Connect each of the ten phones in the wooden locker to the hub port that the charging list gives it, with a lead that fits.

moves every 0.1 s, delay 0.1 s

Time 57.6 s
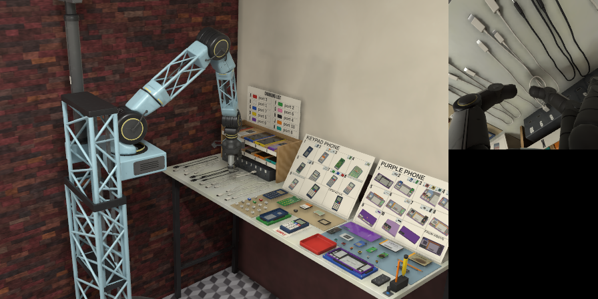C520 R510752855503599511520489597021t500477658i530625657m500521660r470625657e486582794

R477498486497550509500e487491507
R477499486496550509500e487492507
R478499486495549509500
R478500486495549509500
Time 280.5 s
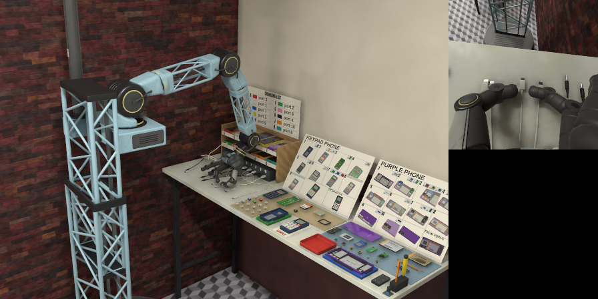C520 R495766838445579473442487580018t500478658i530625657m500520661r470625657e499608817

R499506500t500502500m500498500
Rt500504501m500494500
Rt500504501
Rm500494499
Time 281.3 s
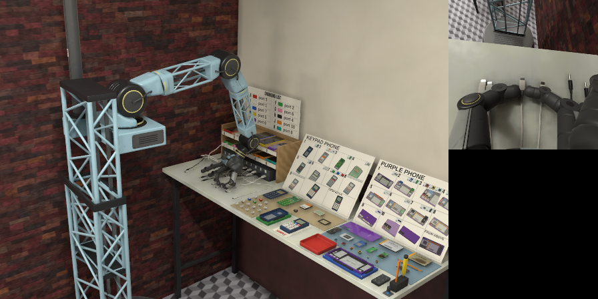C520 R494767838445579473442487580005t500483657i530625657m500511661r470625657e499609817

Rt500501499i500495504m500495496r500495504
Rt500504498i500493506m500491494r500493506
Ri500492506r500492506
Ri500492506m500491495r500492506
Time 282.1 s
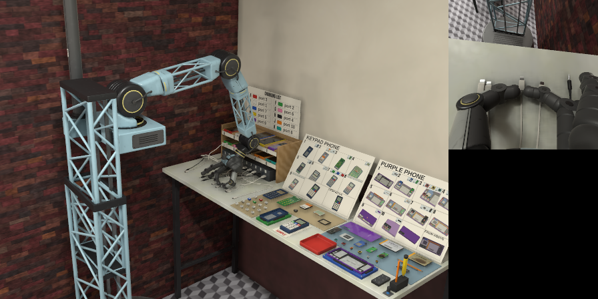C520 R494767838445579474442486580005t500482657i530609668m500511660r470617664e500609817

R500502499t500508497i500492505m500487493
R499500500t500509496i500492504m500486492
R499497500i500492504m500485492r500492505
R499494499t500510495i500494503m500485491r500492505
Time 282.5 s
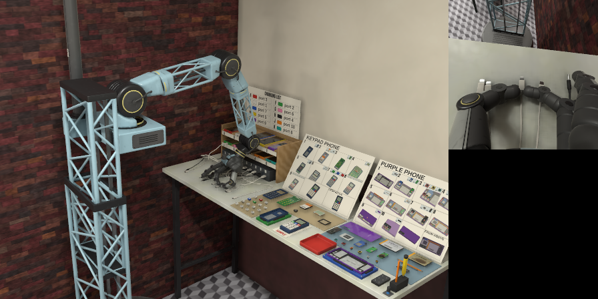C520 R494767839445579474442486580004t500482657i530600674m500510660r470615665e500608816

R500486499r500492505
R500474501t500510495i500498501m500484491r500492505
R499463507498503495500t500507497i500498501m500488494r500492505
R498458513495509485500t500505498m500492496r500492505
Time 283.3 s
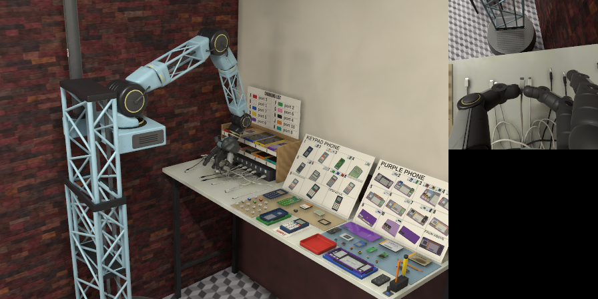C520 R493745846465590474459510591004t500482658i530594676m500510661r470597675e479578826

R497484519497522476500t500510494m500485490r500497501
R496487520499524477500
R497489520501524478500
R498491521503526479500
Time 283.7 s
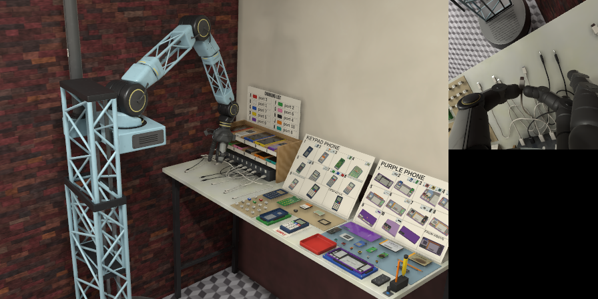C520 R493740853487597478495522598004t500482658i530595677m500510661r470594676e458569836

R498492522505528480500
R498494522507529480500
R498495523510532481500
R498497526513536481500
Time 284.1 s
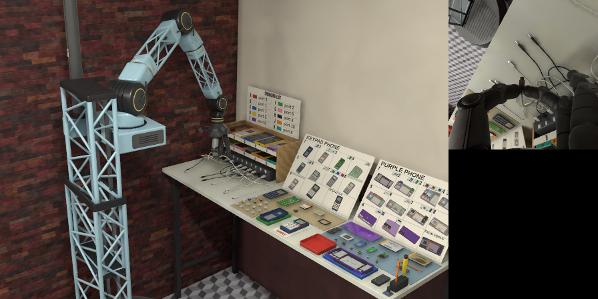C520 R493737862508599486538511592004t500482658i530595677m500510661r470594676e438567844

R500498528516540482500
R500500529519542483500
R502501529522543485500
R502502529525544488500
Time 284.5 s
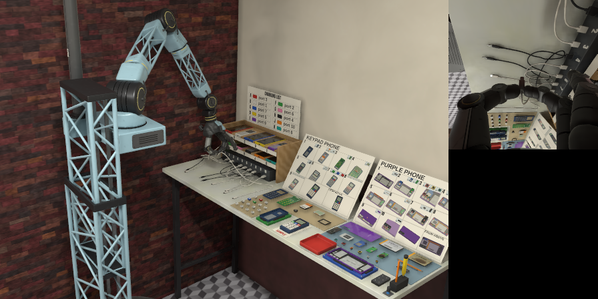C520 R494736873527596498580479556004t500482658i530595677m500510661r470594676e419570851

R504503529527543491500
R505505529528543494500
R507506529529542496500
R508507529531541498500
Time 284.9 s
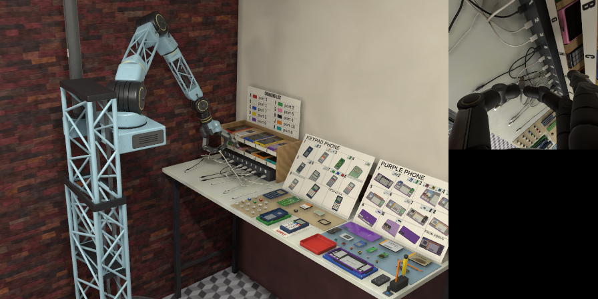C520 R496736885541590511591460490004t500482658i530595677m500510661r470594676e415574854

R509507527530538500500
R511506524528534502500
R510506523525530503500
R512507524524527504500
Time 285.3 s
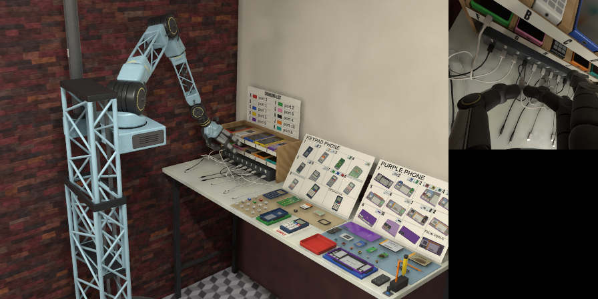C520 R501739896551584521570474434004t500482658i530595677m500510661r470594676e435575849

R515509525522524504500
R521510525515516503500
R522510525507506502500
R517507519
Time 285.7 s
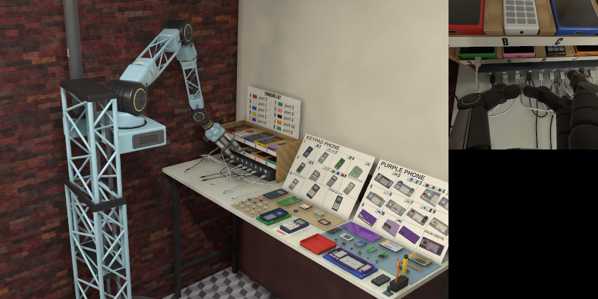C520 R507742905555580526548495412004t500482658i530595677m500510661r470594676e447582848

R511503511
R506500504
R503499502t500508495i500499500m500488493r500499500
R502500502t500505497m500493496
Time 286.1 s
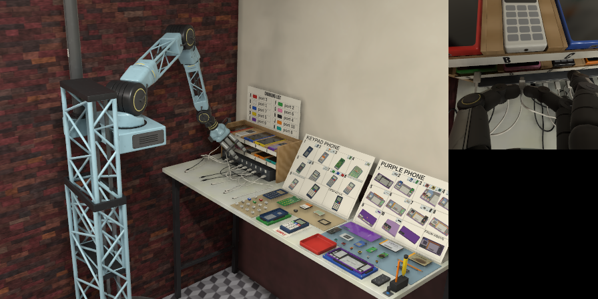C520 R511744910554580527549496413004t500482658i530595677m500510661r470594676e448584849

hold
Rr500501500
hold
hold
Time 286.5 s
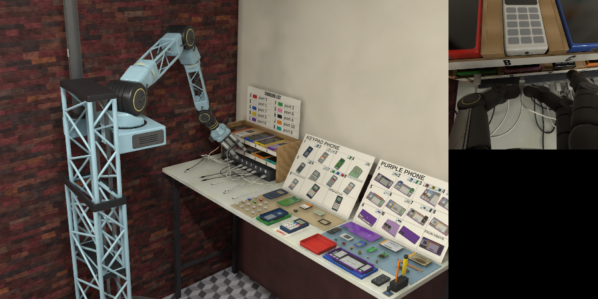C520 R512744910554580527549496413004t500482658i530594677m500510661r470594676e448584849

R504499500
R506499501t500506497m500492496
R507500502
R505501503i500501500m500492495
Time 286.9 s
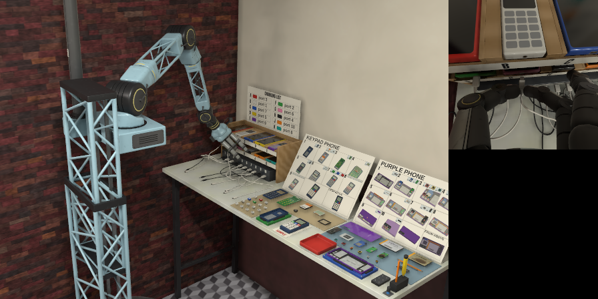C520 R514744911554580527549496413004t500483658i530594677m500510661r470594676e448585849

hold
R502500502
hold
R502500501
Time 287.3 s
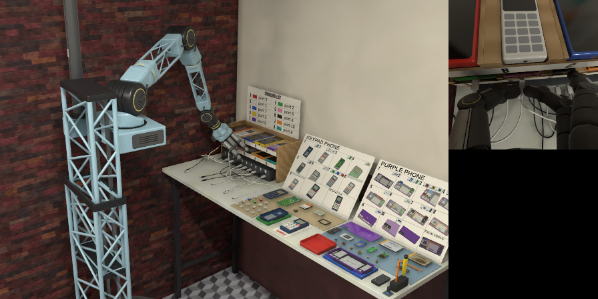C520 R515744911554580527549496413004t500483658i530595677m500510661r470594676e448585849

R501499501500501500500
Rm500491494
R500499500m500491495
R501499500
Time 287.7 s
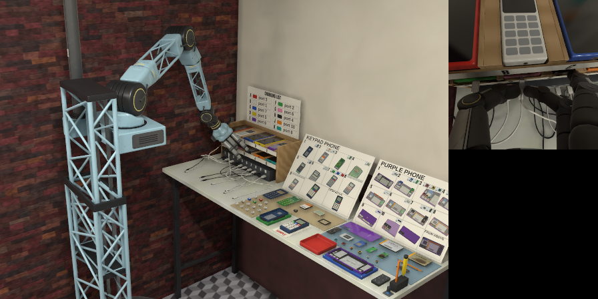C520 R515744912554580526548496412004t500483658i530595677m500510661r470594676e448585850

R502499500
R502498501
R502499501t500507496m500490494
R502500501t500506496i500499500m500491495
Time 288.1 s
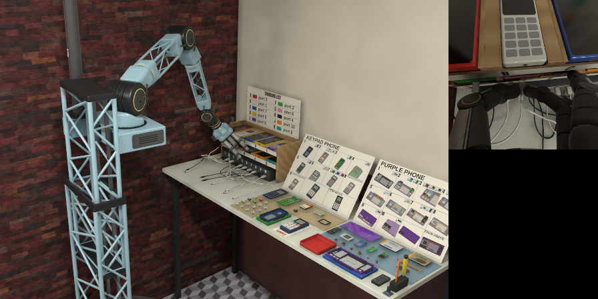C520 R515743912554580526548496412004t500483658i530595677m500510661r470594676e448585850

Rt500507496m500490494
Rt500508495m500488493
Rt500509495i500501499m500487492
Rt500510494m500485491
Rt500511494m500483490
Rt500515491m500478485r500501500
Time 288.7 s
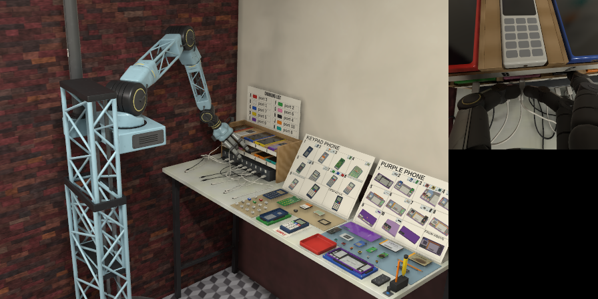C520 R515743912554580526548496412004t500483658i530594676m500510661r470594676e448585850

Rt500515490m500476484
R502500501t500516490
R504500501500499500500r500499500
R505500502500498499500
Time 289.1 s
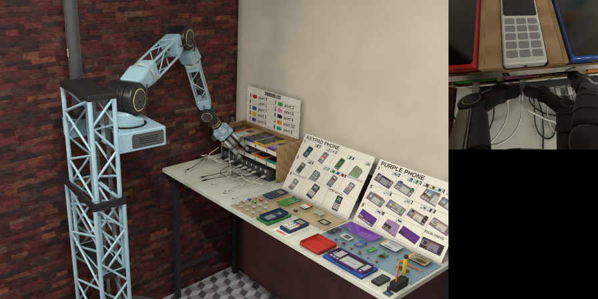C520 R515743912554580527549496413004t500483658i530595676m500510661r470595676e448585850

R506500502500497499500
R506500503
R507500504
R507500504
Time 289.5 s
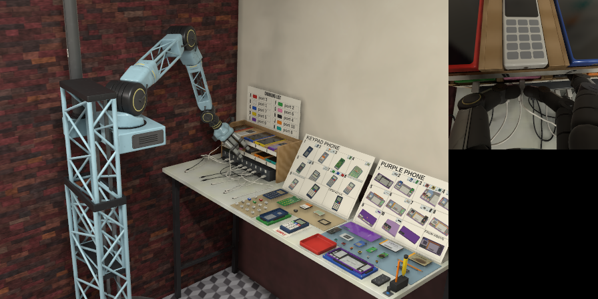C520 R516743912554580528551496414004t500483658i530595676m500510661r470594676e449585849

R506500503
hold
hold
hold
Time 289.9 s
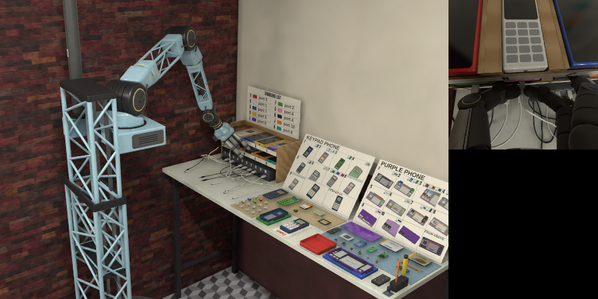C520 R517743913554580528550496414004t500483658i530595676m500510661r470594676e449586849

hold
R502500501
R501500500500500500500t500512493m500480488
R500500500t500504498m500493497
Rt500499500m500500499
Rm500501500
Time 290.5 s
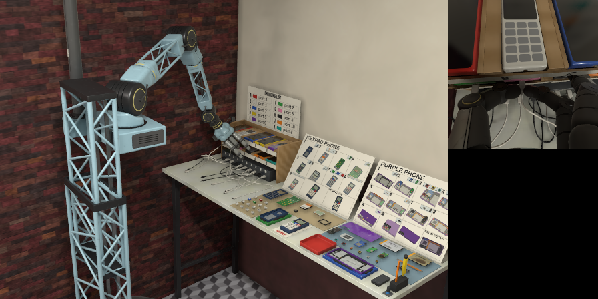C520 R517743913554579528550496414004t500483658i530595676m500510661r470594676e449586849

Rt500498500
Rm500502500
Rt500496500i500502499m500504500r500502499
Rt500496500i500503499m500506500
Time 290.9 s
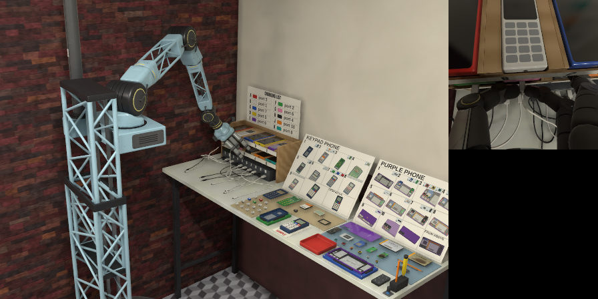C520 R517743913554579528550496414008t500481658i530595676m500513661r470595676e449586849

Rt500498500i500503499m500504500
hold
R500499499i500505498m500501500r500504498
R496496497i500512493m500502500r500515492
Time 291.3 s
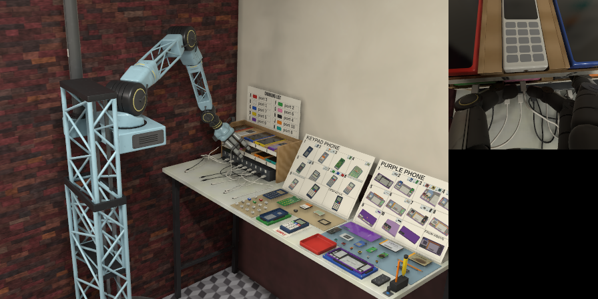C520 R517743913554579528550496414014t500479658i530598675m500517661r470596676e449586849

R492493493t500502500i500515491m500501500r500519489
R485488486i500518488m500500499r500515490
R480483477i500513491r500512491
R474480464499499499500i500510493r500509493
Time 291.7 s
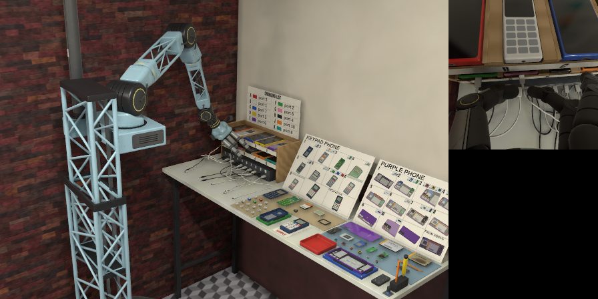C520 R513740909554579528550496414014t500480658i530616664m500517660r470615665e449582848

R472481456496495498500i500506495r500508494
R477487462487483495500e480475494
R485493474477471491500i500502498r500502498e460486507
R489498483470463489500
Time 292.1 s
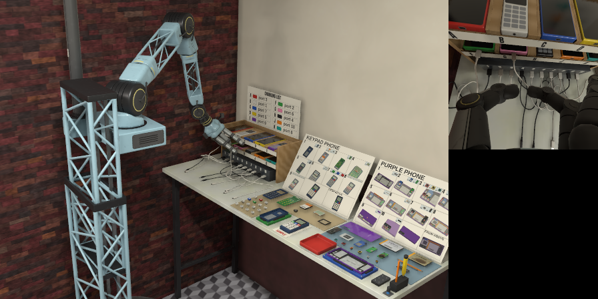C520 R502733893553580527567480428013t500481658i530624658m500517660r470624658e443569843

R491498485468462489500i500501499
R492497485469463491500r500501499
R492498485469464492500
R492499486468464494500
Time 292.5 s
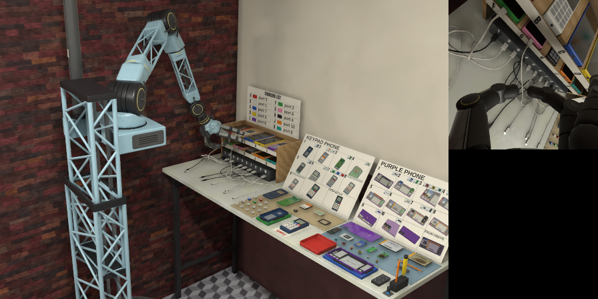C520 R499732888551583521585453477013t500481658i530624657m500517660r470624657e427568848

R492500486468463495500
R493499486468463498500
R494500485467463500500
R494501486467463502500
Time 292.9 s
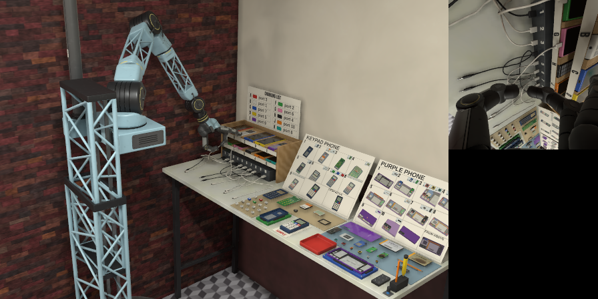C520 R495732882546589507575457551013t500481658i530625657m500517660r470624657e404574854

R493502486468463505500
R494502486469463509500
R494503486470463512500
R494505485472464516500
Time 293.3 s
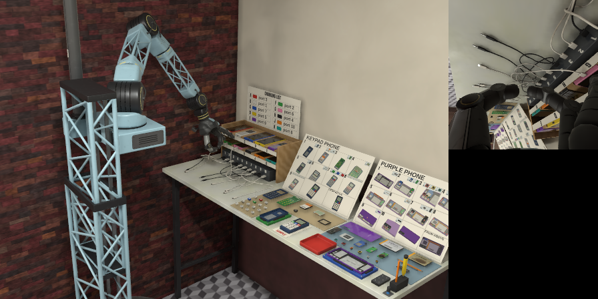C520 R492733876536593489538496592013t500481658i530625657m500517660r470624657e406575855

R493506486473466520500
R495506486478470523500
R495507488483474525500
R495508488487477526500e562504488
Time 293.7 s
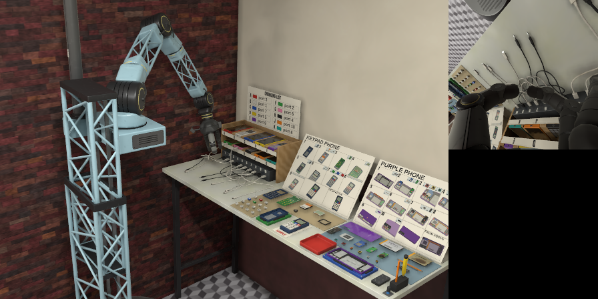C520 R489736870517594472491530595013t500481658i530625657m500517660r470624657e426574851

R495510489491480528500e556511490
R495512489495483530500e550516492
R496514489498486532500e549522493
R496517488502490534500e553528491
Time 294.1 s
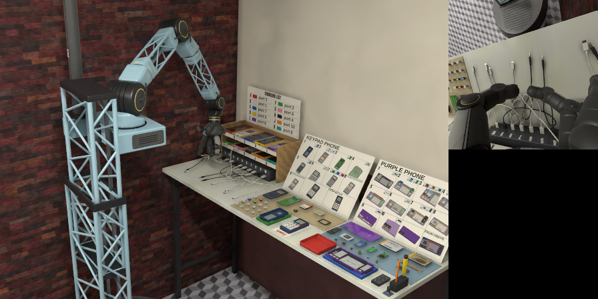C520 R486739866493593464458530586013t500481658i530625657m500517660r470624657e441577849

R495520488506493536500e557536489
R494525489509496534500e560541485
R493530491510499530500e561544481
R493534493507502520500e552542482
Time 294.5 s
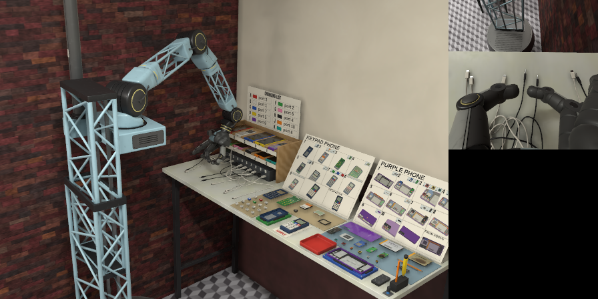C520 R482749861452582470441495581013t500481658i530625657m500517660r470624657e466594843

R493536496504502510500e533535489
R493529500
R495517501
R499508501
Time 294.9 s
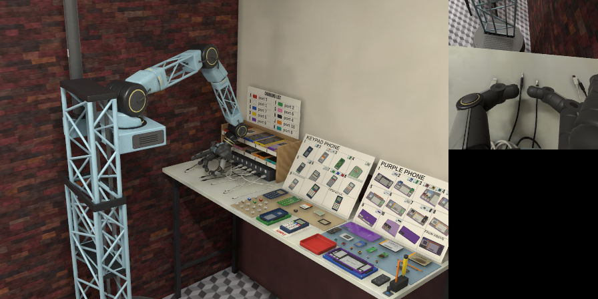C520 R480760860445579473443488581013t500481658i530625657m500517660r470624657e475605841

R500504500
R500503501
hold
R500501500
